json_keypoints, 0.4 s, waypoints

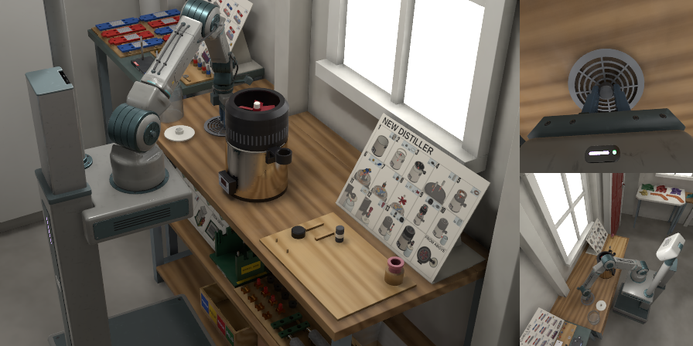R 485 371 22, 1 -1 -100, -6 -100 1, 26. Base. Camera -460 -1819 1363, 37 75 -55, 90 -44 0
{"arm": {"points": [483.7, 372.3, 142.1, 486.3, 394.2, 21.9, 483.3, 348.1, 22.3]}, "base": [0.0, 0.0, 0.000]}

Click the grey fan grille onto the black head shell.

{"arm": {"points": [481.2, 358.4, 190.9, 483.4, 374.3, 70.8, 481.2, 340.2, 71.1]}, "base": [0.0, 0.1, 0.000]}
